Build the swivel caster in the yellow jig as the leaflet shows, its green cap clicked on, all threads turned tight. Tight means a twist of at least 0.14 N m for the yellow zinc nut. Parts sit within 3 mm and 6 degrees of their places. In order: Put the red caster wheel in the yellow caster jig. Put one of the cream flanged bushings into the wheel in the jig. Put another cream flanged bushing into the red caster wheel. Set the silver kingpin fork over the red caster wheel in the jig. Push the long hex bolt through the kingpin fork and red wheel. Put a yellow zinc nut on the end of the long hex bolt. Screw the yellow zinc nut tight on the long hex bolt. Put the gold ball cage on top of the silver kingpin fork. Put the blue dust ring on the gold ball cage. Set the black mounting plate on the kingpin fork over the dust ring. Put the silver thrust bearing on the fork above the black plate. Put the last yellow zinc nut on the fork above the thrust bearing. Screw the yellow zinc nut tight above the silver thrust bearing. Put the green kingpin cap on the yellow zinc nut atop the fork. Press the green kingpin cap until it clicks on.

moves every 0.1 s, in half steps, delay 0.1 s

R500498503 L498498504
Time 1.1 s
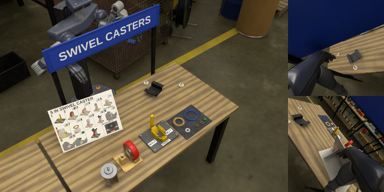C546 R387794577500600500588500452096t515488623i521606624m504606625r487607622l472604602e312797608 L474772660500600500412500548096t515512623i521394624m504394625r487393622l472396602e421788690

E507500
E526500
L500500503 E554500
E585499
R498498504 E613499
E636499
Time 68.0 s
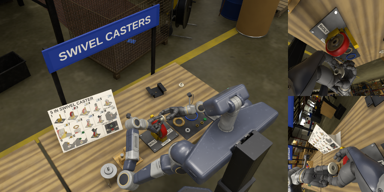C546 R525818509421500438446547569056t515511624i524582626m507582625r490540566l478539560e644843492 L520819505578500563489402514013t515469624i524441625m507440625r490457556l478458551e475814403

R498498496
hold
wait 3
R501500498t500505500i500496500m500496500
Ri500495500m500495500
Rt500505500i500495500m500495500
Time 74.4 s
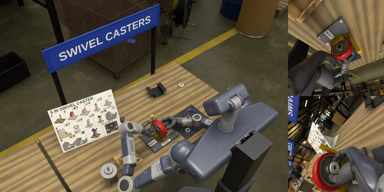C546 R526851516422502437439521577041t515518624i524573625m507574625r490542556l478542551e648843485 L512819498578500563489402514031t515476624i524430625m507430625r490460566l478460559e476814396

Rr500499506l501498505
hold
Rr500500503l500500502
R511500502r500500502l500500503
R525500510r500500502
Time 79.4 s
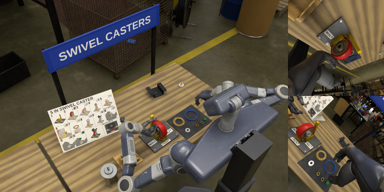C546 R588812527500600500420500560048t515515624i523579625m506579625r490540566l478539559e688768506 L512819498578500563489402514031t515476624i524430625m507430625r490460566l478460559e476814396

hold
hold
B506500501
B518500502
B530501502
B534501502
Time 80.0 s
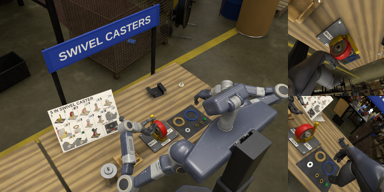C546 R584812531499600500420499560048t515515624i523579625m506579625r490540566l478539559e683767512 L508818502578500563490401513031t515476624i524430625m507430625r490460566l478460559e472814401

B529501503
B516501502
hold
hold
R508496491
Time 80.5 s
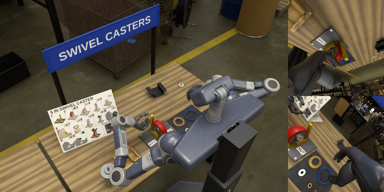C546 R578812538500600500420500559048t515516624i523579625m506579625r490540566l478539559e678768517 L502818509578500563489401513031t515476624i524430625m507430625r490460566l478460559e467814406

hold
hold
hold
hold
hold
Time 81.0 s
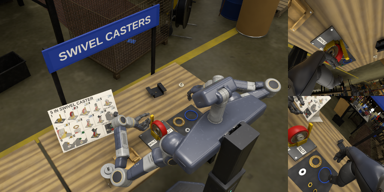C546 R577812539500600500420500559048t515516624i523579625m506579625r490540566l478539559e678767518 L501819509577500563489402514031t515476624i524430625m507430625r490460566l478460559e467814406

hold
R500508522500506500500t500502500i501499500m500498500
R496520551500512500500t500505500i501495500m500495500
R494530576500518500500
R494536593500522500500t500501500i500499500m500499500
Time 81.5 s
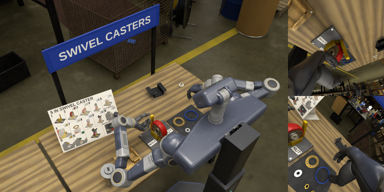C546 R577816548500600499425500566041t515519624i524575625m506575625r490540566l478539559e676769522 L501819509577500563489402514031t515476624i524430625m507430625r490460566l478460559e467814406

R495540601500524500500t500506499i499498500m500497499r500500499e473514542
R494540603502524501500t500501500m500498500r500500501e468514543
R494540603503524499500t500506499i499496499m500496499r500500499l501500499e466520545
R494540603503524499500t500498500i500499500m500501500r500500501l501500501e462524544 Le500498500
R495540606503526499500m500501500e460524543
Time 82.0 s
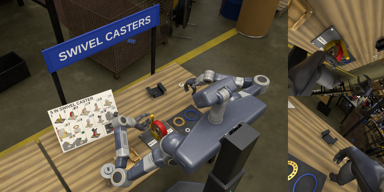C546 R575829580500600499444501583035t515523624i523572625m506572625r490540566l479539559e667774534 L502819509577500563489402514031t515476624i524430625m507430625r490460566l478460559e467814406

R495540606502526501500t500497501l500500501e456524542
R493540605502526501500
R493540605503526499500
R493540605503524499500
R493540605502524501500e437520539
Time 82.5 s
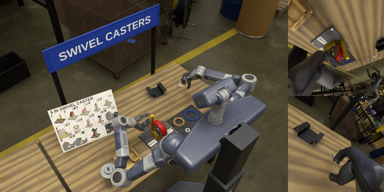C546 R573840607500600499463501593038t515520625i523573625m506573625r490540566l479539560e653782546 L502819509577500563489402514031t515476624i524430625m507430625r490460566l478460559e467814406

R493540605502526501500e430518537
R494540603502526501500e421520537
R495548591502522501500
R495556574503518499500
R496554544503512499500
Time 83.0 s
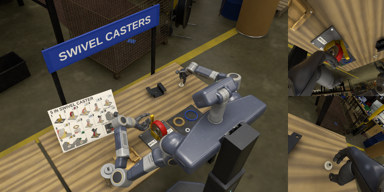C546 R572854633500600499483501599038t515520625i523573625m506573625r490540566l479539560e633788554 L501819509577500563489402514031t515476624i524430625m507430625r490460566l478460559e467814406

R499542516
R502522504
hold
R499498497
hold
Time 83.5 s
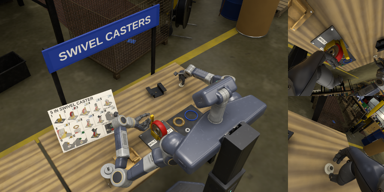C546 R572860636500600500485500599038t515520625i523573625m506573625r490540566l479539560e630792554 L502819509577500563489402514031t515476624i524430625m507430625r490460566l478460559e467814406

hold
hold
hold
R498496499
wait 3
R501512498
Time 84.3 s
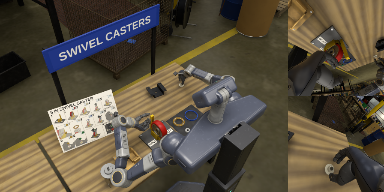C546 R571860636500600500485500599038t515520625i523573625m506573625r490540566l479539560e630792554 L501819509577500563489402514031t515476624i524430625m507430625r490460566l478460559e467814406

R502524501
R501528498
R501522498
R501512498
hold
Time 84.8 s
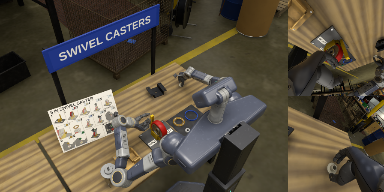C546 R571866636500600500485500599038t515520625i523573625m506573625r490540566l479539560e628795554 L501819509577500563489402514031t515476624i524430625m507430625r490460566l478460559e467814406

hold
Rt500505500i500496500m500496500
Rt500506500
Rt500506500i500495500m500496500
Rt500505500i500495500m500496500
Rt500505500m500496500
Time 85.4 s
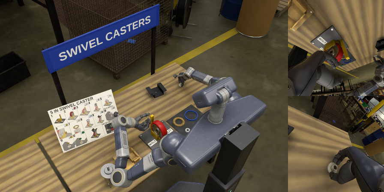C546 R571866636500600500485500599028t515526625i523568625m506569625r490540566l479539560e628795554 L502819509577500563489402514031t515476624i524430625m507430625r490460566l478460559e467814406

Rt500505500i500495500m500496500
Rt500504500i500495500m500496500
Rt500505500i500495500m500496500
Rt500505500i500495500m500496500
Rt500500499i500501500m500498500
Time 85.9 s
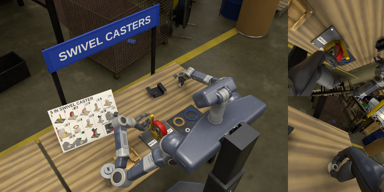C546 R571866636500600500485500599016t515531625i524562626m506563625r490540566l479539560e628795554 L502819509577500563489402514031t515476624i524430625m507430625r490460566l478460559e467814406

Rt500506498i500497499m500498499r500500499l500500499
Rt501512496i499495498m500496498r500500497l500500497
R501496498t501514496i499493498m500495498l501500497
R501480498t501510497i499495498m500496498r500500497e499488504
R501464498r500500497l501501497e503478507
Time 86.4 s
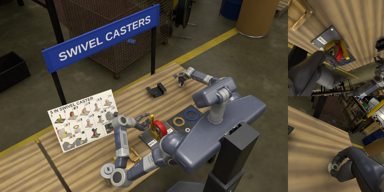C546 R571866636500600500485500599014t515533624i524561625m506563625r490540564l479539557e628794554 L502819509577500563489402514031t515476624i524430625m507430625r490460566l478460559e467814406

R501454496m500495498e505476506
R501454496t501510497r500500497e508478503
R499470497r500500497l500500498
Rt501511497i499494499l500500498
R501498498r500501497l500500498
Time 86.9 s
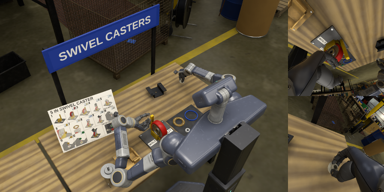C546 R571856636500600500485500599014t515533624i524561625m506563625r490540560l479540554e630789555 L502819509577500563489402514031t515476624i524430625m507430625r490460566l478460559e467814406

Rl500501498
Ri499494498m500494498
Rt501512497r499501499
R496494485495504504500i499493498l500501499
R485484465487510508500t501513496r500501499
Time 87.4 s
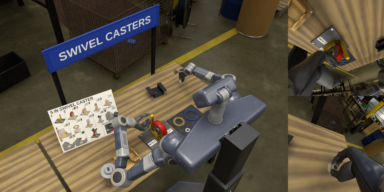C546 R571856636500600499485500599014t515533624i524561625m506563625r490541557l479541551e630789554 L502819509577500563489402514031t515476624i524430625m507430625r490460566l478460559e467814406

R475474441481518514500r500501499
R467466418472526519500r500502499e517486497
R461460405467528523500i498493497m500493497e516486499
R459460401465530522500t501513496
R459462398464530524500
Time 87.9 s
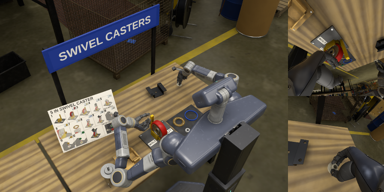C546 R562848615481596478504523597014t515533624i524561625m506563625r490543556l478542551e635787554 L502819509577500563489402514031t515476624i524430625m507430625r490460566l478460559e467814406

R459462398464530524500e511504495
R457462397462530523500e508504496
R457462397461528521500e505510496
R457462397459526520500e499516497
R457462397457524519500e498520496
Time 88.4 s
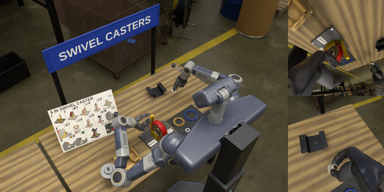C546 R549837587453577458522557579014t515533624i524561625m506562625r490543556l478542551e638789552 L501819509577500563489402514031t515476624i524430625m507430625r490460566l478460559e467814406

R457464397454520517500e492522497
R457464397453516516500e486522500
R455464396452514513500e484528499
R455466396452514513500e482530497
R455466396449514513500
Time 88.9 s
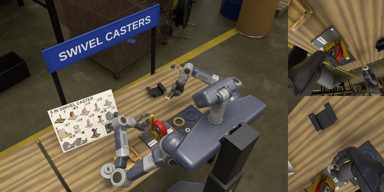C546 R536826558435547441523587544014t515533624i524561625m506562625r490543556l478542551e636796551 L501819509577500563489402514031t515476624i524430625m507430625r490460566l478460559e467814406

R455464396449512513500
R457466397452510513500
R459468401455512512500e483544486
R466472416460510511500e486538485
R476480437470506508500e489530488
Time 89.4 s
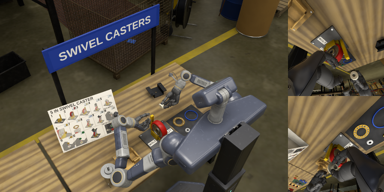C546 R523815529423507437513599495014t515533624i524561625m506562625r490543556l478542551e631808548 L501819509577500563489402514031t515476624i524430625m507430625r490460566l478460559e467814406

R485488463482504505500
R496494485492502502500
hold
hold
hold
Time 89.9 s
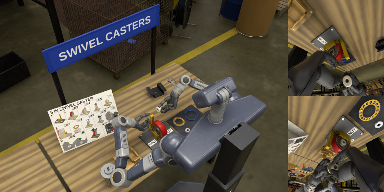C546 R521813524422500438511598486014t515533624i524561625m506562625r490543556l478542551e630810546 L501819509577500563489402514031t515476624i524430625m507430625r490460566l478460559e467814406

hold
hold
R501502498
hold
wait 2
B496500500
